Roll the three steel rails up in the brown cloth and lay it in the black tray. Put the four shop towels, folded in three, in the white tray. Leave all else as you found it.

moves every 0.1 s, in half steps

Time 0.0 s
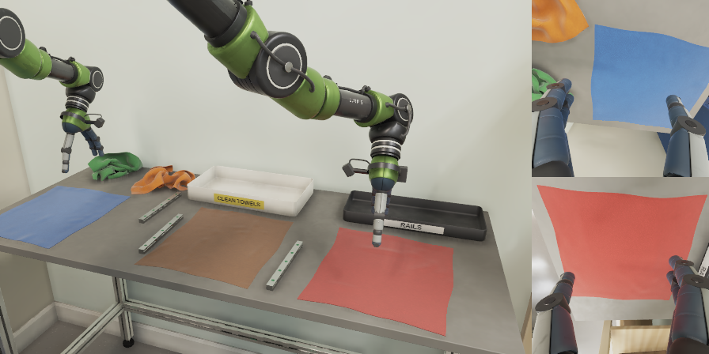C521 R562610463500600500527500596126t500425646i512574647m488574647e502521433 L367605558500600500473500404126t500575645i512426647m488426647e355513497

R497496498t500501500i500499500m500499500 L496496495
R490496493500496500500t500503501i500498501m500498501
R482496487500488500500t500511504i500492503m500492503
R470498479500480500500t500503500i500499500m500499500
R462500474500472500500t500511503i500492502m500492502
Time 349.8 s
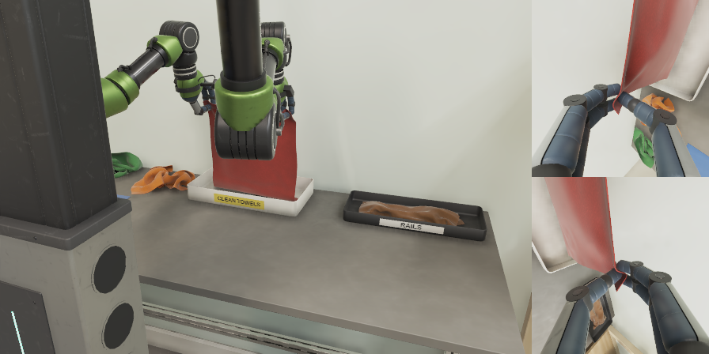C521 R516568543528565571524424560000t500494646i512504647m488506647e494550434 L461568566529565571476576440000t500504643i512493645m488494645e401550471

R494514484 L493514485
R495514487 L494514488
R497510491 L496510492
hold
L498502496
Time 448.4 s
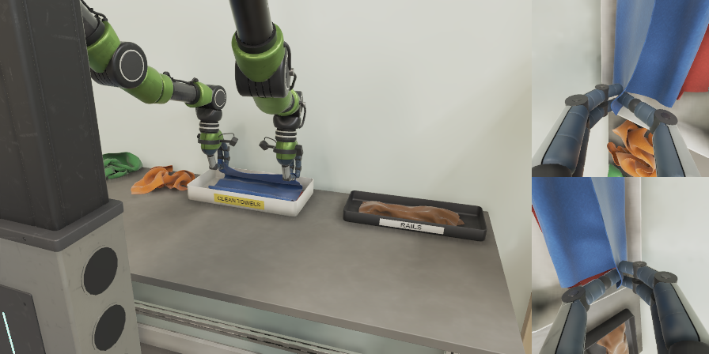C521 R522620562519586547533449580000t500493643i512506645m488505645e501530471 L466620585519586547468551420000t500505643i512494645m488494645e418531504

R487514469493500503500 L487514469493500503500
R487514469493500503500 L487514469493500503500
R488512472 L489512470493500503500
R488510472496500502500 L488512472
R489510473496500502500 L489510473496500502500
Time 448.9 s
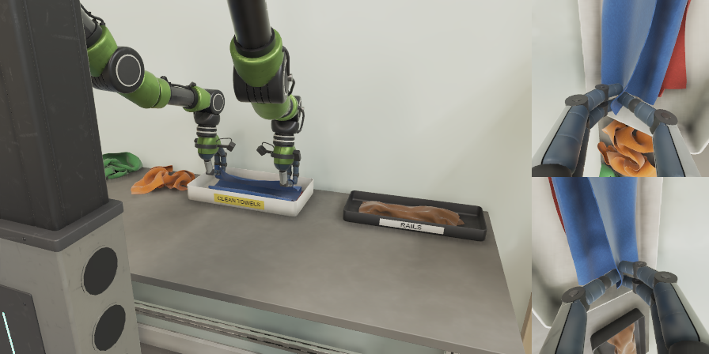C521 R520624556518589543534453582000t500494643i512506645m488505645e500533468 L464624579518589543467546418000t500505643i512494645m488494645e417533501

R491510474494498501500 L488510475496500502500
R492508477 L490508476496500502500
R492508480497500501500 L492508480
R493504485 L494504484
R495502489499500502500
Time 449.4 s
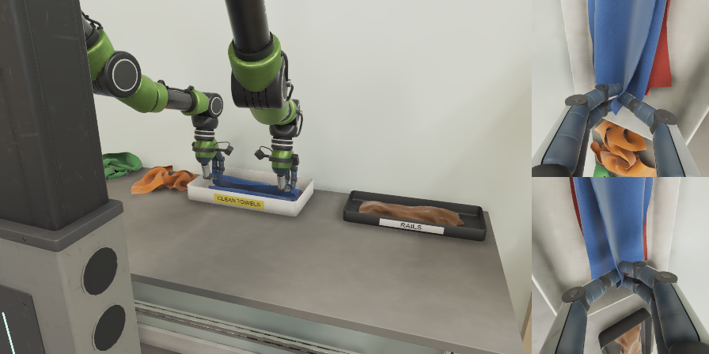C521 R518626552517590541534456583000t500494643i512506645m488505645e499535465 L462626575517590541466544417000t500505643i512494645m488494645e416535499

hold
hold
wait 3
Rt500508497i500494498m500493497 Lt500492496i500507497m500507497
R499496497498500499500t500501499i500499500m500499499 L498498499497500501500t500499499i500501499m500501499
R499496497497500501500t500494502i500505502m500506501 Lt500507502i500494501m500494501
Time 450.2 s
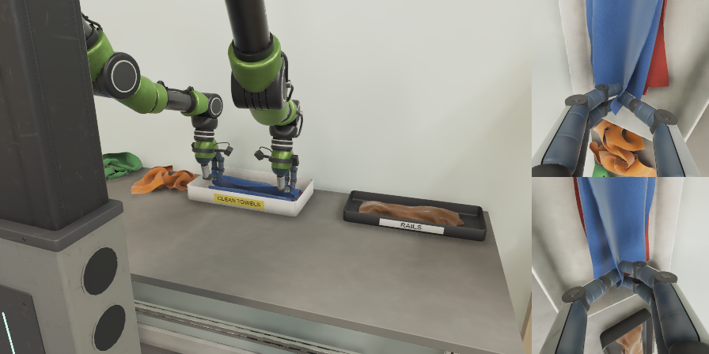C521 R518626552516590540534456583000t500493643i512507645m488505645e499535465 L462626575516590541466544417000t500505643i512494645m488494645e416535499

Rt500492502i500507501m500509501 L498496499496500502500t500509502i500493501m500493501
R499496497497502501500t500488502i500510501m500512501 L499496497496500502500t500514502i500488501m500488501
R499496497497502501500t500494501i500506501m500506501 L499496497t500507502i500494501m500494501
R498496496t500493501i500507501m500507501 L498496496497500501500t500507501i500492501m500493501
R498496496496500502500t500496500i500505500 L498496496497500501500m500496500
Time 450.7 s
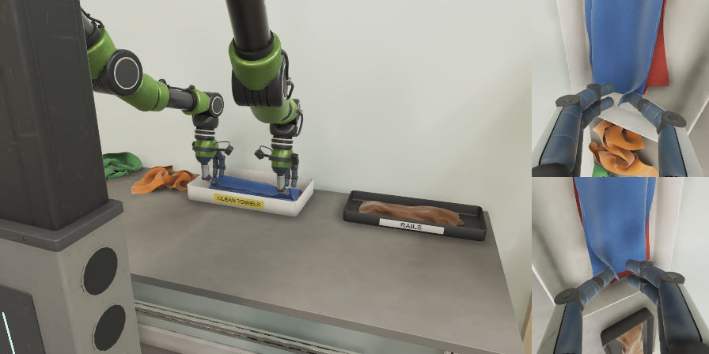C521 R518626552516591538534458584017t500482645i512516647m488516647e499534466 L462626575516591539466542416018t500518646i512483647m488483647e416534500

R497494493 L496496495494500501500
R497494493495500504500m500502500 L496494492493500503500i500498500m500498500
R495492489493500503500t500499500 L495494489493500503500
R495492487493500503500 L495494487493500503500
R493492483493500503500 L494492484493500503500
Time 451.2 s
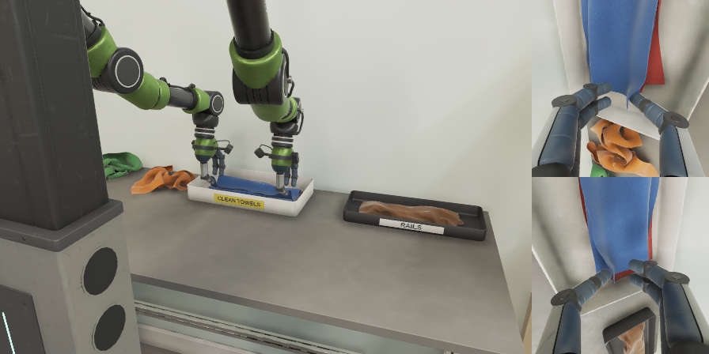C521 R518625551515592535535462585024t500479645i512520646m488520647e500533467 L462625574514592535465538414024t500521646i512479647m488480647e417533501

R492492480493500503500i500501500 L492492480493500503500t500501500m500499500
R490490479493500503500 L492490477493500503500
R492488477492500504500 L490488476493500503500
R490488476492500504500 L490488476492500504500
R492488477493500503500t500499500m500501500 L490486479493500503500m500499500
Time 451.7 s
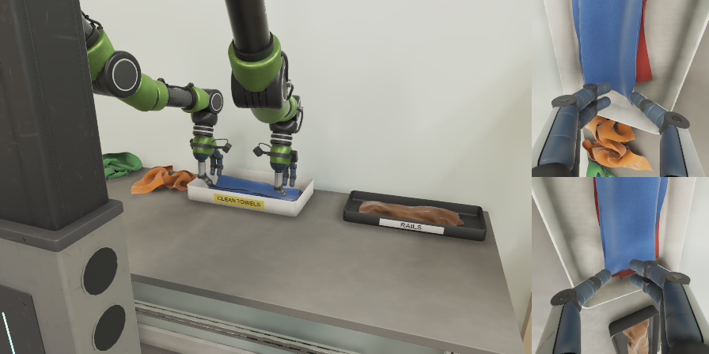C521 R516624547513594531536466587025t500479645i512521646m488520647e499535465 L460624570513594531464534413025t500522646i512479647m488479647e416535499

R490486479 L490484479
R490480479500500500500 L490482479500500500500
R490476476 L490476476
R490470476504500498500t500499500i500501500m500501500 L490470476503500499500t500501500i500499500
R491468474 L491466474504500498500
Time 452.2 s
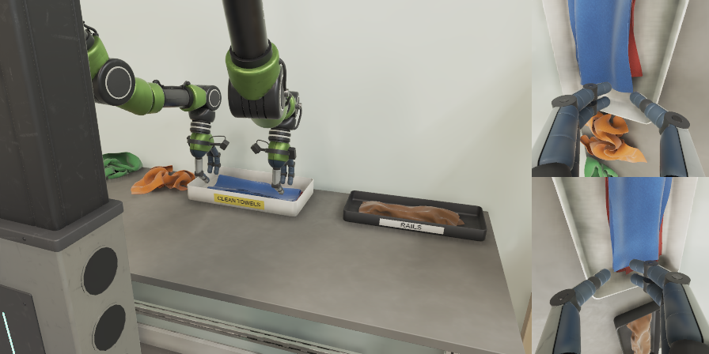C521 R514620543512595530536468588026t500478645i512521646m488521647e498539459 L459620566512595530464532412026t500522646i512479647m488479647e413539494

R491466474504500498500 L491466474504500498500
R491466474509500497500 L489466473509500497500
R489466473513500495500i500501500 L489468473513500495500t500501500i500499500m500499500
R488466472518500491500 L488468472519500494500
R487466469521500490500 L486466471521500490500
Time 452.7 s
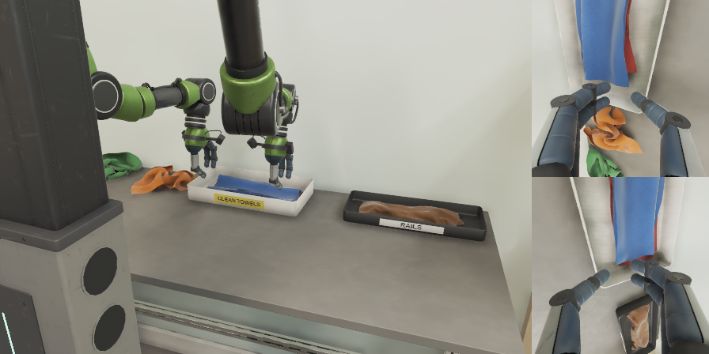C521 R513614539515592536535461585028t500477645i512522647m488522647e495544449 L457614561514592536465538415028t500523646i512478647m488478647e407544485

R487466469521500490500 L486466471521500490500
R487466469523500492500t500499500m500501500 L487466469521500490500m500499500
R487466469521500490500 L487466469521500490500
R489468470520500492500 L487468469520500492500
R492476477 L490476476516500494500
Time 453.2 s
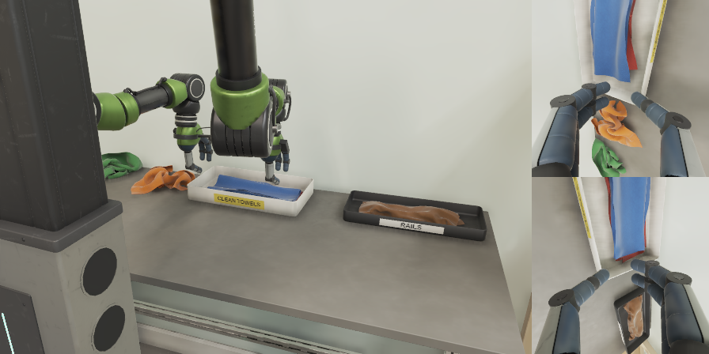C521 R511607533520585548532447579029t500476645i512522647m488523647e492549435 L455607556520585548468552421029t500524646i512478647m488477647e400549472

R493486485509500497500
hold
hold
R500498500 L500498500
hold
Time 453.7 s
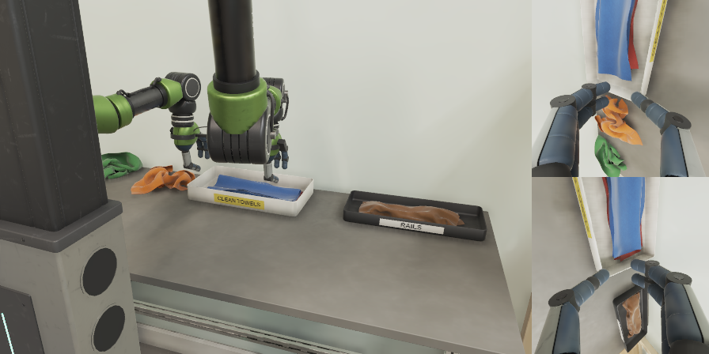C521 R510606532521583552531444577029t500476645i512522647m488523647e491550431 L454606555521583552469556423029t500524646i512478647m488477647e398550469

hold
hold
L488498499498492499500
L480500501496484499500
L472500502493476500500
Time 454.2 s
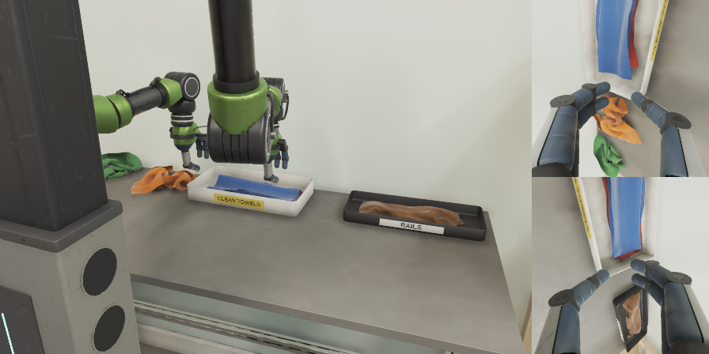C521 R510605532521583552531444577029t500476645i512522647m488523647e491550431 L453605555520583552471555422029t500524646i512478647m488477647e397550469

L467500502493472500500t500501500i500499500
L463498504493470500500
L462498505493468500500
L461498504490464500500
L459498506490462500500
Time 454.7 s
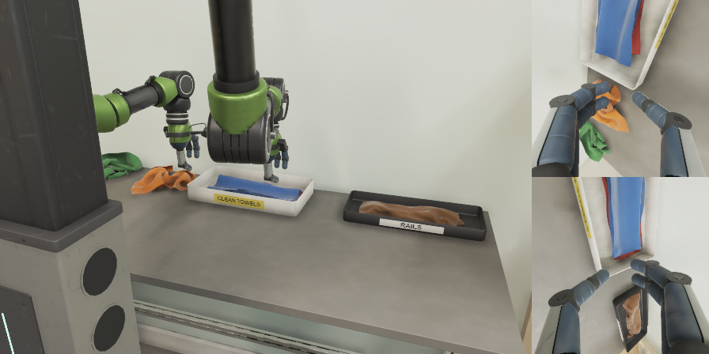C521 R510605532521583552531444577029t500476645i512522647m488523647e491550431 L446606556510586550488551415031t500525646i512477647m488477647e397550470

L459498506490462500500
L458498508490460500500
L457498509490460500500
L457498509488458499500
L456498511488458499500
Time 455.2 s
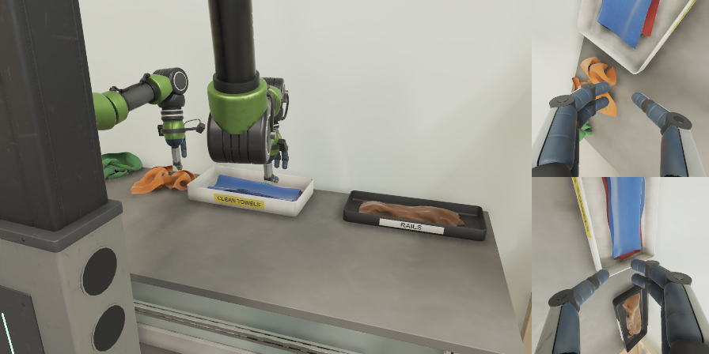C521 R510605532521583552531444577029t500476645i512522647m488523647e491550431 L438606558497589545511545411031t500525646i512477647m488477647e397550472

L456498511488456499500
L456498511488454499500
L458498512488454499500
L458498512490454498500
L458498515492454494500
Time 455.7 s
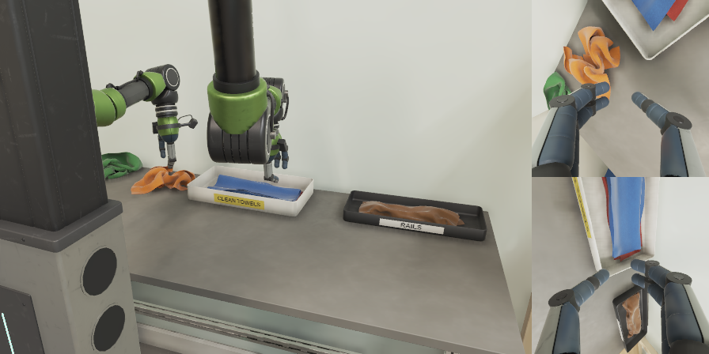C521 R510605532521583552531444577029t500476645i512522647m488523647e491550431 L429606560486593535537538415031t500525646i512477647m488477647e396549476

L458500515491452492500
L457502516492452490500
L459506518492452490500
L460508519492452490500
L462510520492452490500
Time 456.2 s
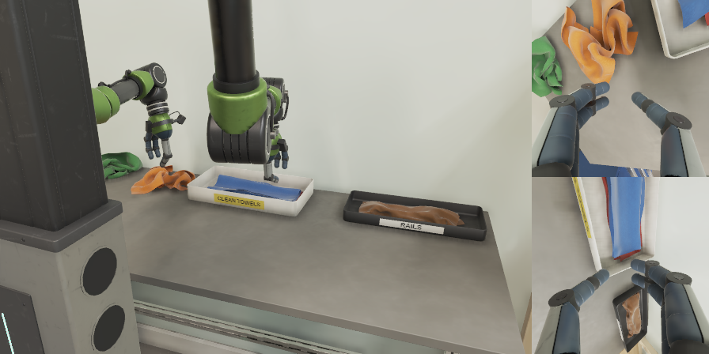C521 R510605532521583552531444577029t500476645i512522647m488523647e491550431 L421607563482595524564530430031t500525646i512477647m488477647e394548479

L462510520492450490500
L464512521492450490500
L464514521492452490500
L465514522492452490500
L466516520494454488500
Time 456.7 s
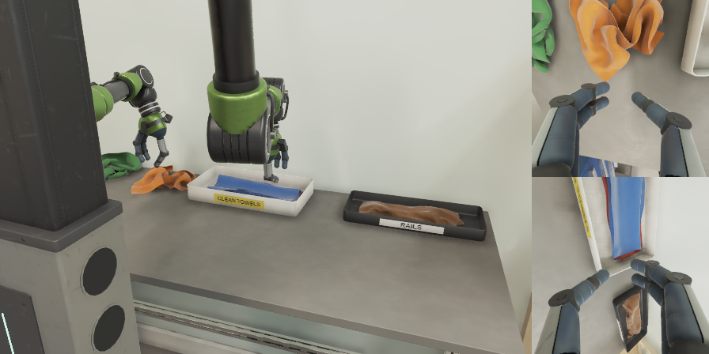C521 R510605532521583552531444577029t500476645i512522647m488523647e491550431 L414609567482598513585522453031t500525646i512477647m488477647e392547483

L468516522495454489500
L471518521494454491500
L473520518494454491500
L473520518494456491500
L477522516495458489500
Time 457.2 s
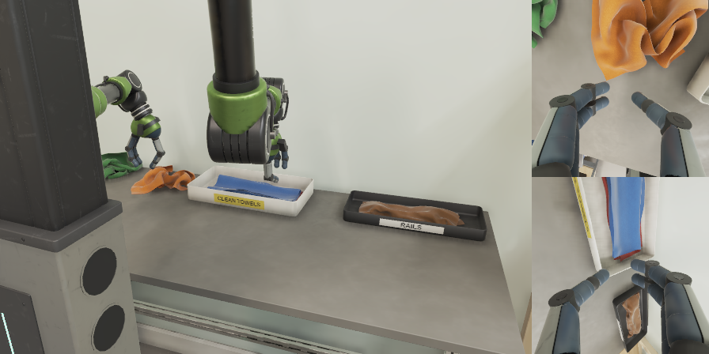C521 R510605532521583552531444577029t500476645i512522647m488523647e491550431 L409613571486599504597514480031t500525646i512477647m488477647e390546487

L477524516497460491500
L480530515500462490500
L480534515501462491500
L481540514503464492500
L484542513502466494500
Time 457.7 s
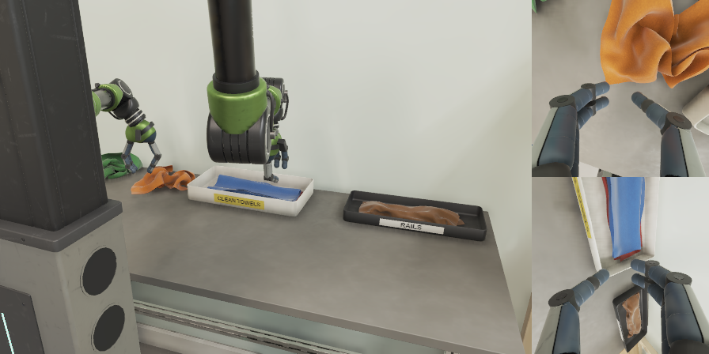C521 R510605532522583552531444577029t500476645i512522647m488523647e491550431 L405619575492600500600508506031t500525646i512477647m488477647e388545489

L485544511502468494500
L488542511502470494500
L488540511502472494500
L490536510502474494500
L493526507
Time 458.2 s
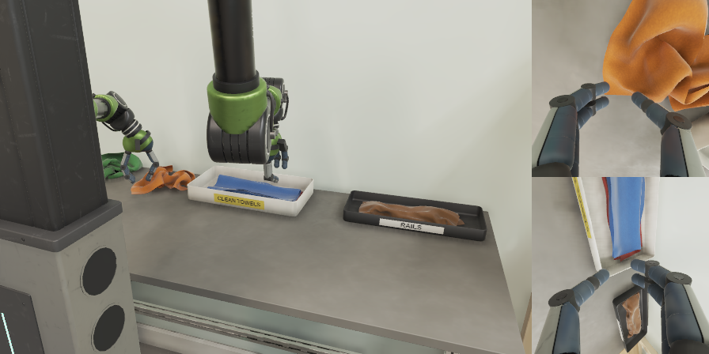C521 R510605532522583552531444577029t500476645i512522647m488523647e491550431 L402628577496600499597504526031t500525646i512477647m488477647e387544491

L496514502501488498500
hold
hold
hold
hold
hold
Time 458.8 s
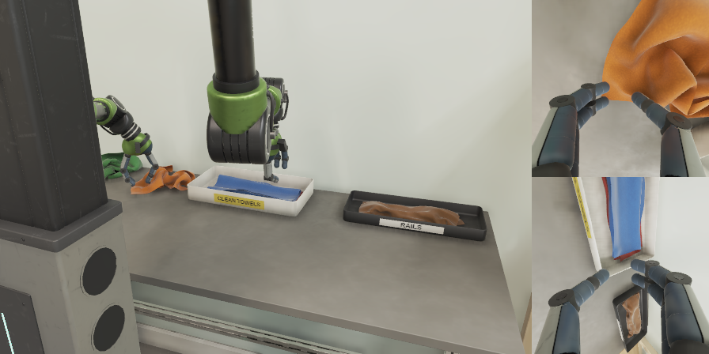C521 R510605532522583552531444577029t500476645i512522647m488523647e491550431 L402630578497600499595503531031t500525646i512477647m488477647e386544491

L501498498
L503500499
hold
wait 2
L501502496i500499500m500499500
L499506494
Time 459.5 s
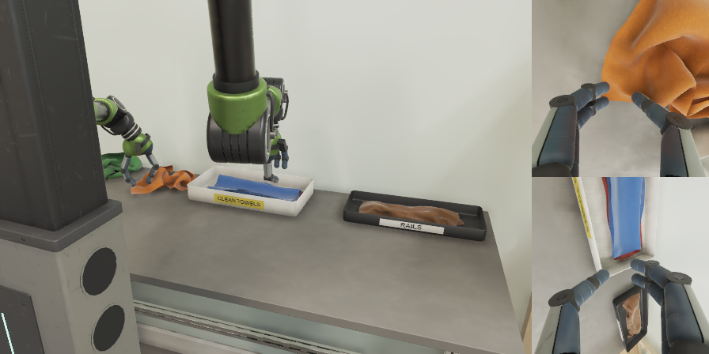C521 R510605532522583552531444577029t500476645i512522647m488523647e491550431 L402630578497600499595503531031t500525646i512477647m488477647e387544492

L498510492501502498500
L496514492t500501500
L497514493i500499499
L499516494
L499514497
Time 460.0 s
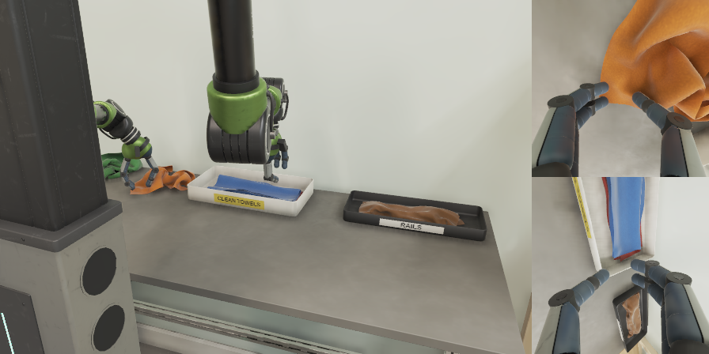C521 R510605532522583552531444577029t500476645i512522647m488523647e491550431 L402633577498600499595502530032t500525646i512476647m488476647e386544492

L499512497
L499508497
L499506497
hold
hold
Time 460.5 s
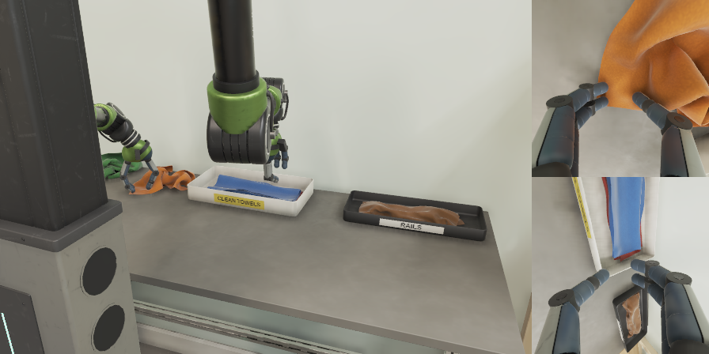C521 R510605532522583552531444577029t500476645i512522647m488523647e491550431 L401635577498600499595502530033t500525646i512475646m488476647e386544493

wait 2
L501500498
L501502498
L501504498t500500499
L499506497
hold
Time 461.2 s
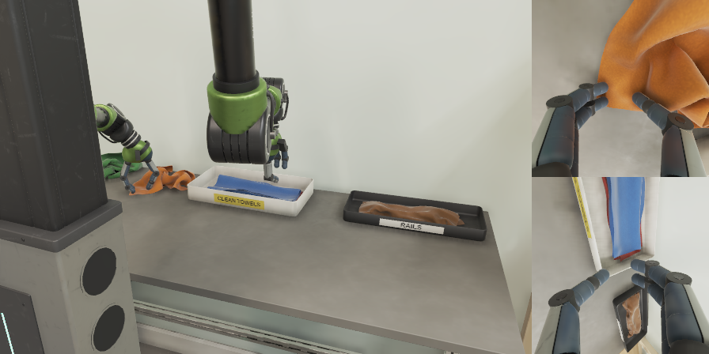C521 R510605532522583552531444577029t500476645i512522647m488523647e491550431 L402636577498600499595502530033t500525645i512475646m488476647e386543493

L499504497
Lt500498500i500502500m500502500
L501502498t500491497i500507498m500507498
L504504498t500485495i500511497m500512496
L506504499t500484495i500512497m500513497
L507502497i500510498m500510498
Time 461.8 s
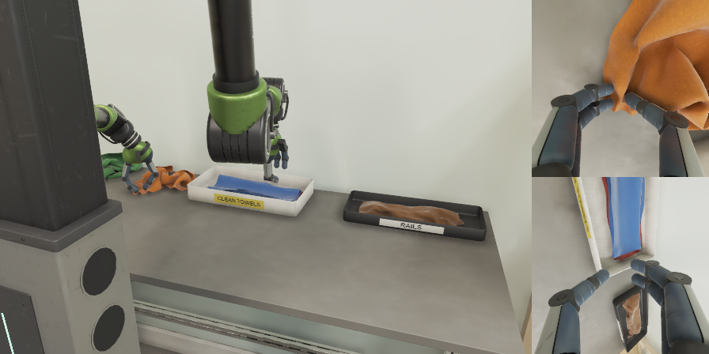C521 R510605532522583552531444577029t500476645i512522647m488523647e491550431 L402636577498600499595502530010t500512641i512485644m488486643e386543494

L507500497t500493499i500508499m500507499
L507500497t500495499i500506499m500506499
L506502499t500497500
L507504500t500495499i500505499m500506499
Lt500496499
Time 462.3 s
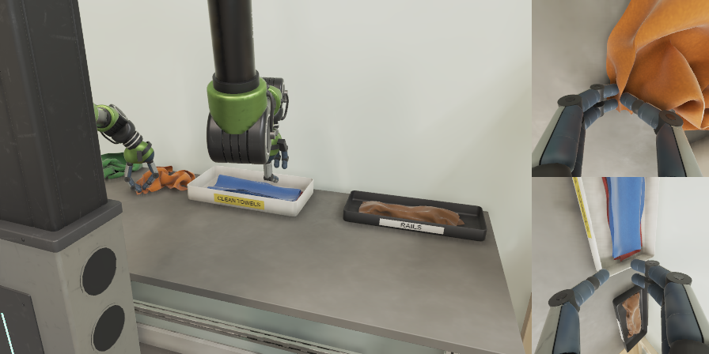C521 R510605532522583552531444577029t500476645i512522647m488523647e491550431 L403636578498600500595502530001t500508641i512490644m488490644e387543494

L507504500t500493498i500506498m500507498
L507504497i500507498m500508498
L507504497
L507504497t500492497m500509497
L507504497i500508497
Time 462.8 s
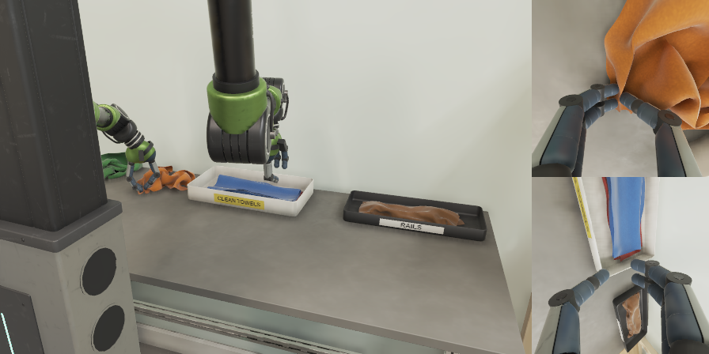C521 R510605532522583552531444577029t500476645i512522647m488523647e491550431 L404636578498600500595502530000t500508642i512490644m488490644e387542495

L507504497
L507504497
L506504499
hold
L504502498
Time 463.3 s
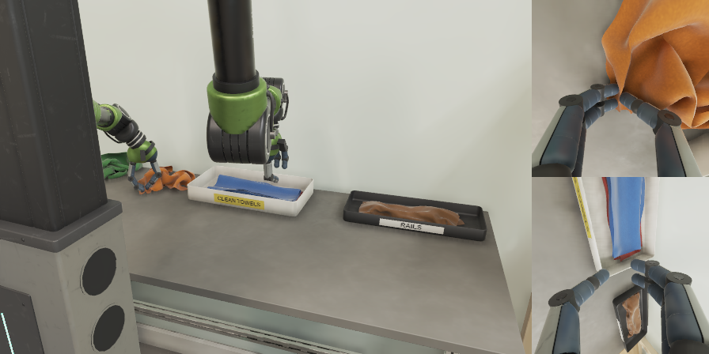C521 R510605532522583552531444577029t500476645i512522647m488523647e491550431 L405636578498600499595502530000t500507642i512490644m488490644e387542495

hold
hold
Lm500510497
hold
hold
L499504497t500491496i500509497
L499498497
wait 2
L499494497
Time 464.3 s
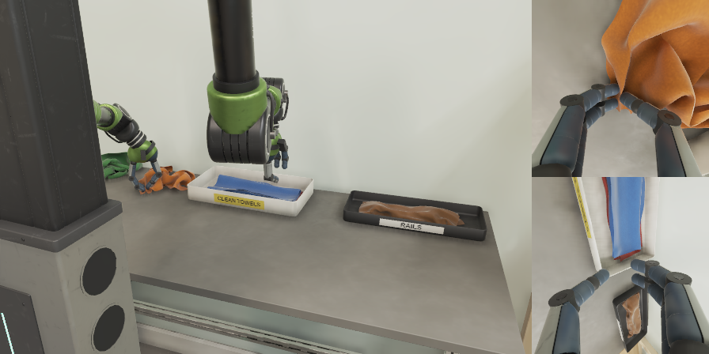C521 R510605532522583552531444577029t500476645i512522647m488523647e491550431 L405636578498600499595502530000t500508642i512491645m488491645e388542495

L499490497
L499484497t500490496m500510496
L499482497
L502480497
L502476497i500509496
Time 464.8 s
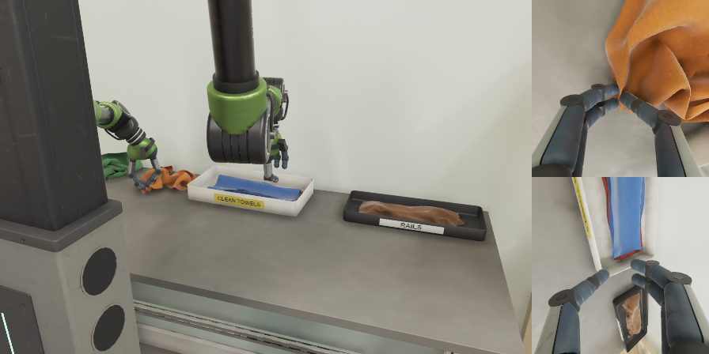C521 R510605532522583552531444577029t500476645i512522647m488523647e491550431 L405633578498600499595502530000t500508642i512490645m488491645e387543493

L504474498m500510496
L504470498
L506468499
L507464500
L508462498
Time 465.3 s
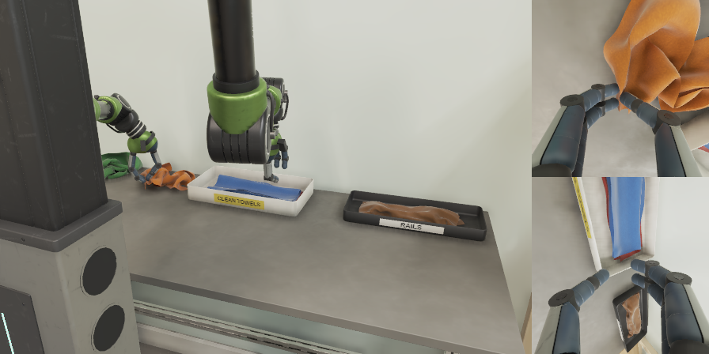C521 R510605532522583552531444577029t500476645i512522647m488523647e491550431 L406628578498600499595502530000t500508643i512490645m488491645e388544491

L507466497
hold
hold
hold
hold
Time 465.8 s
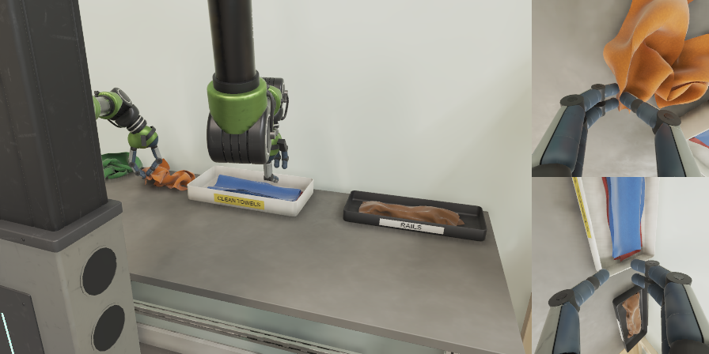C521 R510605532522583552531444577029t500476645i512522647m488523647e491550431 L407624578498600499595502530000t500508643i512490645m488491645e388545490

hold
hold
R497496493501498503500 L502486497501506503500
R495494489504496505500 L502476494499514504500
R495492487504496508500 L503466492499522504500
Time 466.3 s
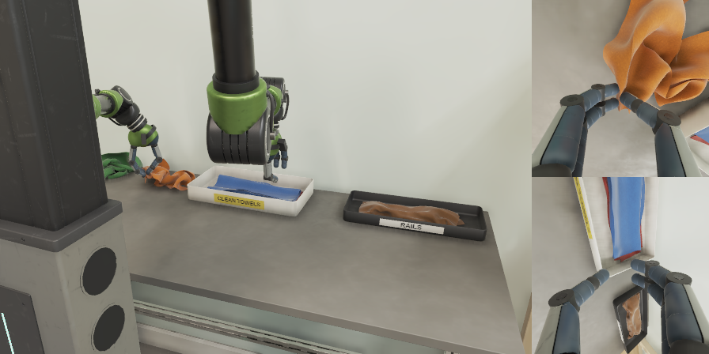C521 R509605531520583553531444577029t500476645i512522647m488523647e491550430 L407622578496600499596504526000t500508643i512490645m488491645e388545490

R494490484506496509500 L504460491498524506500
R493490483508494510500 L504456491500526507500
R491490482508494510500 L504456491500528507500
R490488483508494510500 L504456488499530509500
R490490483506494512500 L504454488499532509500
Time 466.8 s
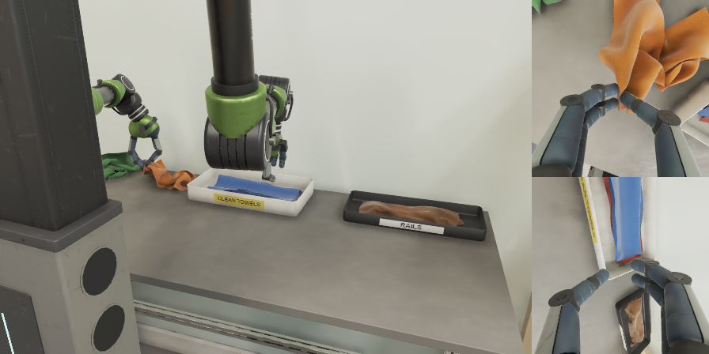C521 R508603529512581557532443575029t500476645i512522647m488523647e491551425 L408615577492600500599508508000t500508642i512490645m488491645e389545489

R488488482508492513500 L504454488499532509500i500510496
R488488482508492513500 L505454486499534509500
R486488481508492513500 L506454485500534510500
R485488480508492513500 L506456485503534514500t500490495
R484486481510492514500 L505458482506534516500
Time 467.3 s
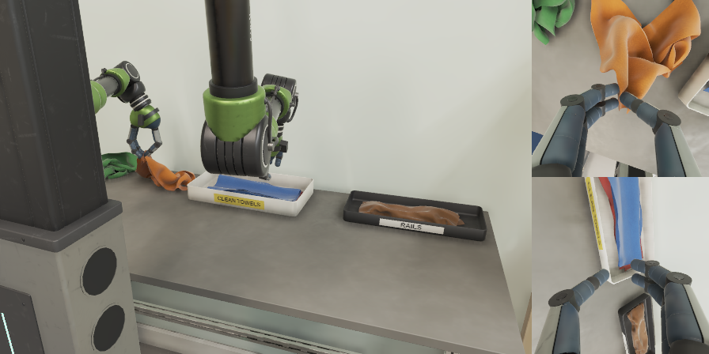C521 R505601526504579561533442574029t500476645i512522647m488523647e491552421 L408607575486599503598514488000t500508642i512490645m488491645e390545489

R482486480510492514500i500501500 L506458480509534518500
R480486479510492514500 L508458479511534520500
R478486480511492515500 L509460477510536521500
R475488480511490515500 L509460477510536521500
R474486482511490515500t500499500i500501500m500501499 L508462474511538522500
